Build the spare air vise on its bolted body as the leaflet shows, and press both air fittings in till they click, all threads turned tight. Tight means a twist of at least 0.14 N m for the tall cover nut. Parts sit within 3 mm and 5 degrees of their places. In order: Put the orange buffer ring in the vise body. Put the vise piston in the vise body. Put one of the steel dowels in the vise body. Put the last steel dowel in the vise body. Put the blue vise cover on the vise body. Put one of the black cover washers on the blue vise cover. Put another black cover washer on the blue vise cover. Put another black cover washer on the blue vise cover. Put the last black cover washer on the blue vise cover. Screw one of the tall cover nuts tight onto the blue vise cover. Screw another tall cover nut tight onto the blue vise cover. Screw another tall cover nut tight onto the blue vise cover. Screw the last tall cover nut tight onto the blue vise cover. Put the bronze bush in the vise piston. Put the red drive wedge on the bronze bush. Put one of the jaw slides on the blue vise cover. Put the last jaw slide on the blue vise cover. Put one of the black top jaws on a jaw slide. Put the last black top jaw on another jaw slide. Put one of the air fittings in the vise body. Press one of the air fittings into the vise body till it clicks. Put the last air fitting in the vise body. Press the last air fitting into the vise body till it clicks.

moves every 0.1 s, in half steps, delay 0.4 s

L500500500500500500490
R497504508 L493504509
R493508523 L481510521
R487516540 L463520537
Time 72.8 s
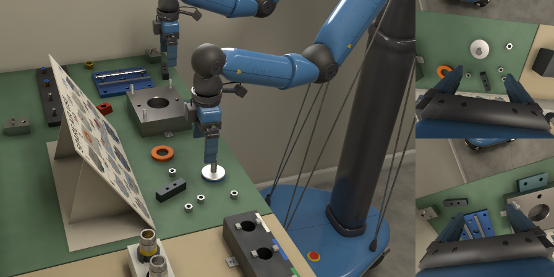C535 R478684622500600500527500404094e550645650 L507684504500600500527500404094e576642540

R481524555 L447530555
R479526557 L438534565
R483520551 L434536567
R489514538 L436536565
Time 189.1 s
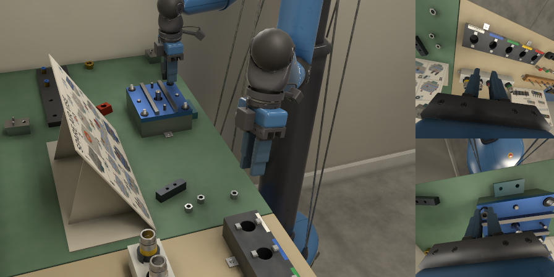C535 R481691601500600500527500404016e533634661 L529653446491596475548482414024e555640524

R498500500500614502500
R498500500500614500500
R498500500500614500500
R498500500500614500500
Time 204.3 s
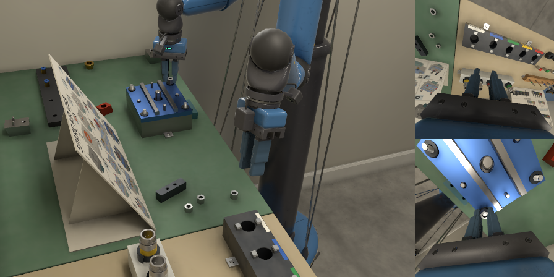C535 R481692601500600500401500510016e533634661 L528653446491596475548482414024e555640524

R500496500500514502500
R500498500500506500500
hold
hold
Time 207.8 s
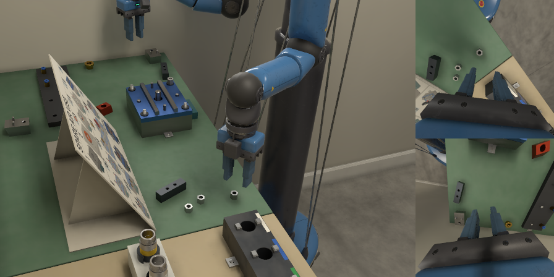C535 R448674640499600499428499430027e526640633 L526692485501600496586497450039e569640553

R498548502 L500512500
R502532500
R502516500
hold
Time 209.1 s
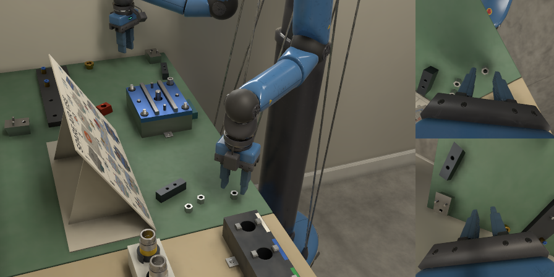C535 R441691650500600500447500415027e518641632 L526704491500600500591500459039e572639556

L500502500
L500500500500500500468
hold
hold
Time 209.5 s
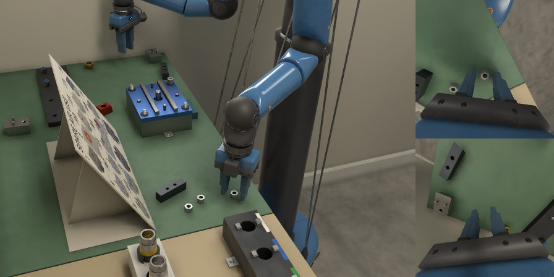C535 R441691650500600500447500415027e518641632 L526709492500600500592500461039e572639556

hold
hold
hold
hold
hold
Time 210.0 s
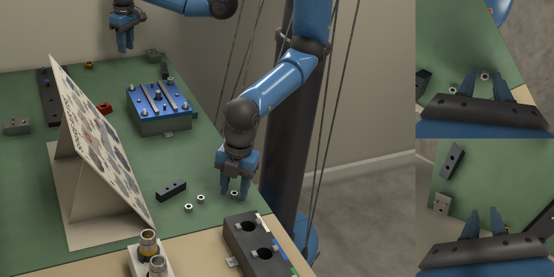C535 R441691650500600500447500415027e518641632 L526709492500600500592500461033e572639556

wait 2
L499480504
L494462515500496500500
L481460543500492500500
L469466571500488500500
L463470586500486502500
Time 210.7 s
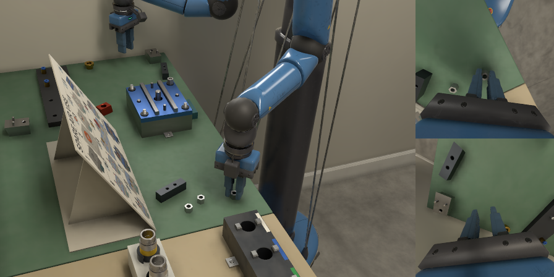C535 R441691650500600500447500415027e518641632 L526709492500600500592500461016e572639556

L461472590502484502500
L462474592502484500500
L461476590502484500500
L459476590502484502500
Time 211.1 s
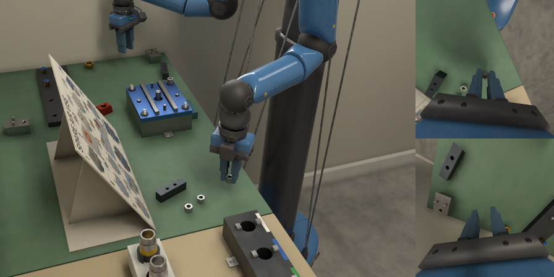C535 R441691650500600500447500415027e518641632 L522701500500600499594499466016e578637557

L459476590502484502500
L460476592502486500500
L460474592502486500500
L459474590502484500500
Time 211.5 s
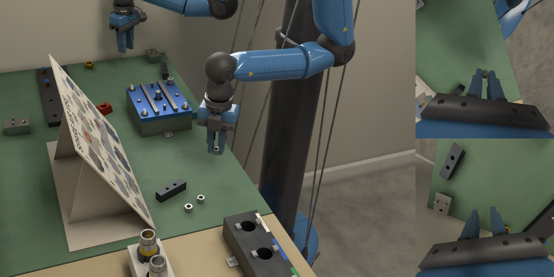C535 R441691650500600500447500415027e518641632 L514695521500600499597499478016e588636550

L457474590502484500500
L459474588502484502500
L463478584502486502500
L469488571502488500500
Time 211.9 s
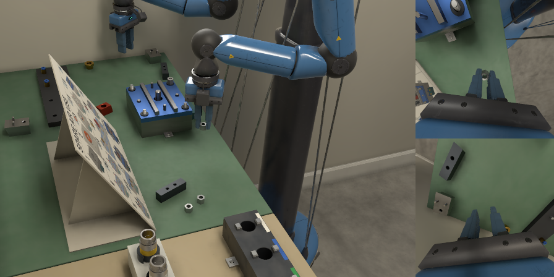C535 R441691650500600500447500415027e518641632 L505690541500600499599500489016e585638538

L477498554502490500500
L486510530
L495518511500498500500
hold
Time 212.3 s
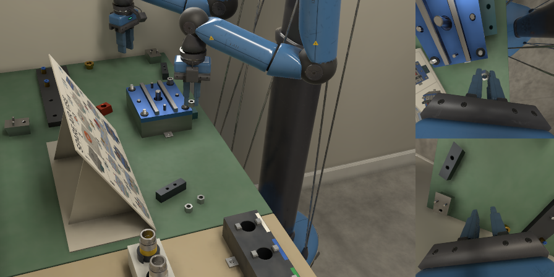C535 R441691650500600500447500415027e518641632 L497684560499600500600501500016e572640535

L500502500
hold
hold
hold
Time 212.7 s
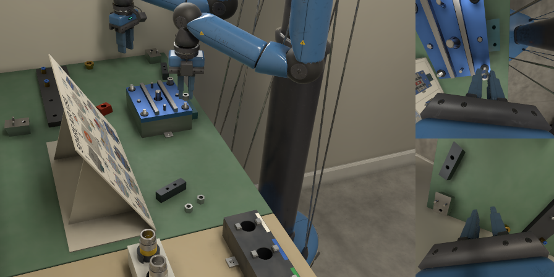C535 R441691650500600500447500415027e518641632 L493686567500600500600500505016e566641536

L498502500
L498506500
L500508500
L500508500
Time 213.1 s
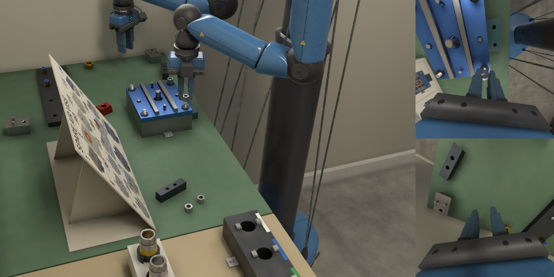C535 R441691650500600500447500415027e518641632 L493686567500600500600500505016e566641536

L500508500
L500508500
L500510500
L500510500
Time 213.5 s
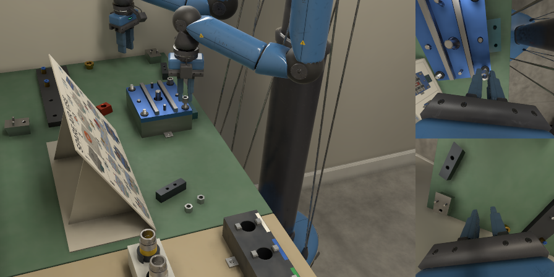C535 R441691650500600500447500415027e518641632 L493688567500600500600500505016e566641537

L500506500
hold
hold
L498502500500548500500
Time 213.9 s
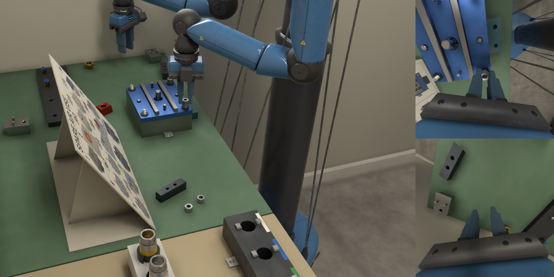C535 R441691650500600500447500415027e518641632 L493690567500600500600500505016e566641536

L498502500500596500500
L498502500500612500500
L498502500500614500500
L498502500500612500500
L498502500500612500500
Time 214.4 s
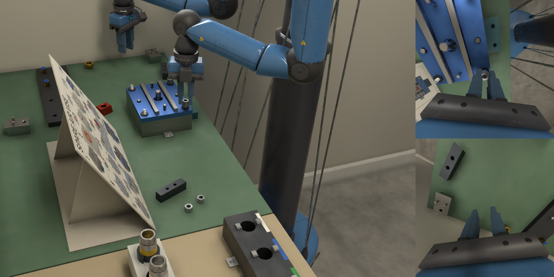C535 R441691650500600500447500415027e518641632 L493690567500600500600500491016e566641536

L498502500500614500500
L498502500500614500500
L498502500500614500500
L498502500500614500500
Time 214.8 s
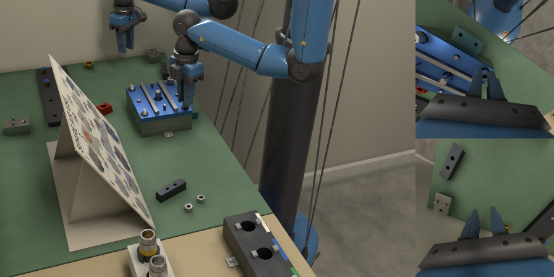C535 R441691650500600500447500415027e518641632 L493690567500600500558500419016e566641536

L498502500500614500500
L498502500500614500500
L498502500500614500500
L498502500500612500500
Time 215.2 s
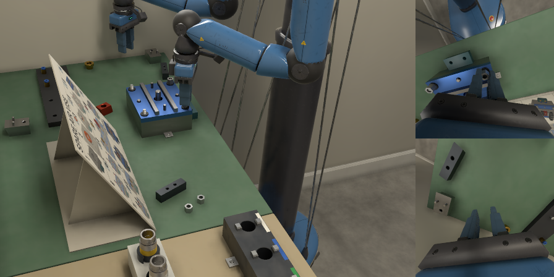C535 R441691650500600500447500415027e518641632 L493690567500600500476500403016e566641536

L498502500500614500500
L498502500500614500500
L498502500500614500500
L498500500500614500500
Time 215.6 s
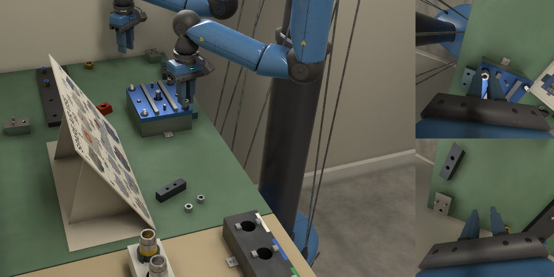C535 R441691650500600500447500415027e518641632 L493690567500600500411500455016e566641536

L498500500500614500500
L498500500500614500500
L498500500500612500500
L498500500500604500500
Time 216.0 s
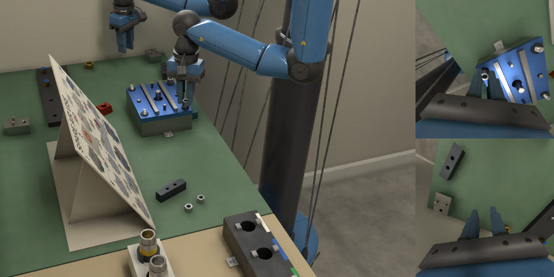C535 R441691650500600500447500415027e518641632 L493690567500600500408500539016e566641536

L498500500500566500500
hold
hold
hold
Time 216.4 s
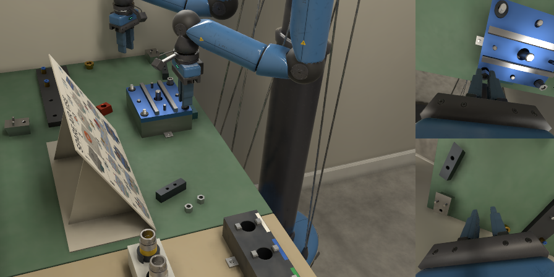C535 R441691650500600500447500415027e518641632 L493690567500600500470500595016e566641536

L498500500500500500511
hold
hold
hold
hold
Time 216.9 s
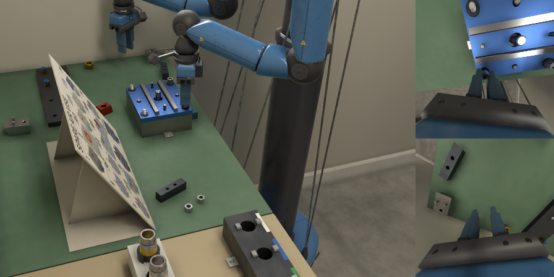C535 R441691650500600500447500415027e518641632 L493690567500600500498500600016e566641536

hold
L502500500500474500500
L502500500500428500500
L500500500500398500500
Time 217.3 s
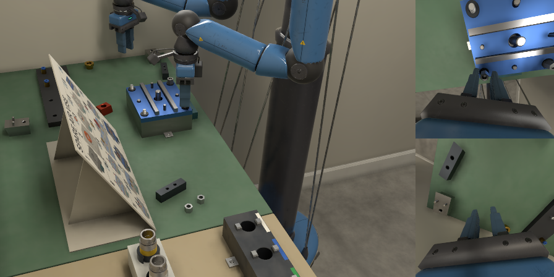C535 R441691650500600500447500415027e518641632 L493690567500600500498500600027e566641536

L500500500500388500500
L500500500500386500500
L500500500500386500500
L500498500500386500500
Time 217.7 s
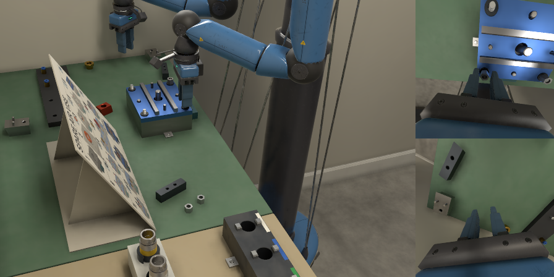C535 R441691650500600500447500415027e518641632 L493690567500600500463500593027e566641536

L500498500500386500500
L500500500500386500500
L500500500500386500500
L500500500500386500500
